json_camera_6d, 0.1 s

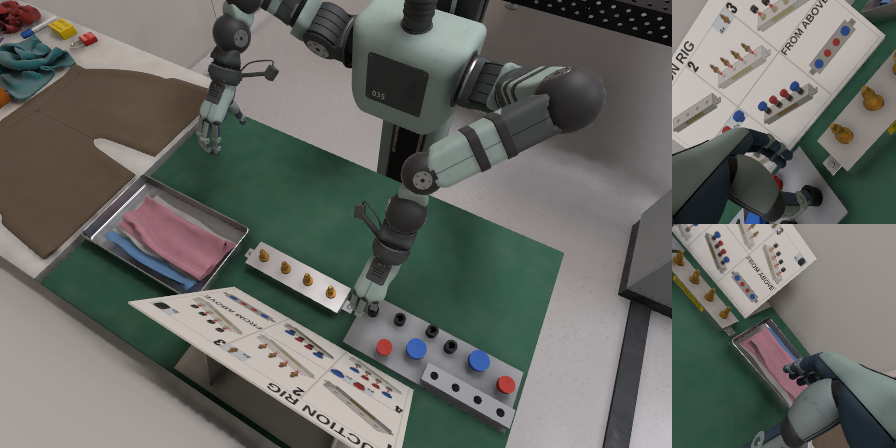R -231 -190 853, 2 52 86, -50 74 -44, 81, tips 12 -11 103, 18 88 105, 4 90 105, -11 90 102. L 58 141 766, 0 53 85, 50 -74 46, 38, tips 12 -14 104, 19 -65 105, 5 -65 105, -8 -34 55. Base. Camera 802, -1 -52 -85
{"right": {"position": [-0.231, -0.190, 0.853], "rotation": [0.865, 0.422, -0.271, -0.501, 0.745, -0.441], "gripper": 0.081, "thumb": [0.012, -0.011, 0.103], "index": [0.018, 0.088, 0.105], "middle": [0.004, 0.090, 0.105], "ring": [-0.011, 0.090, 0.102]}, "left": {"position": [0.058, 0.141, 0.766], "rotation": [-0.868, -0.420, 0.265, 0.497, -0.736, 0.460], "gripper": 0.038, "thumb": [0.012, -0.014, 0.104], "index": [0.019, -0.065, 0.105], "middle": [0.005, -0.065, 0.105], "ring": [-0.008, -0.034, 0.055]}, "base": [0.000, 0.000, 0.000]}

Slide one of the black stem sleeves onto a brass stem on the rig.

{"right": {"position": [-0.231, -0.190, 0.853], "rotation": [0.865, 0.422, -0.271, -0.501, 0.745, -0.441], "gripper": 0.081, "thumb": [0.012, -0.011, 0.103], "index": [0.018, 0.089, 0.104], "middle": [0.004, 0.089, 0.105], "ring": [-0.011, 0.090, 0.102]}, "left": {"position": [0.071, 0.156, 0.778], "rotation": [-0.868, -0.419, 0.266, 0.497, -0.737, 0.458], "gripper": 0.038, "thumb": [0.012, -0.014, 0.104], "index": [0.019, -0.065, 0.105], "middle": [0.005, -0.065, 0.105], "ring": [-0.008, -0.034, 0.055]}, "base": [0.000, 0.000, 0.000]}
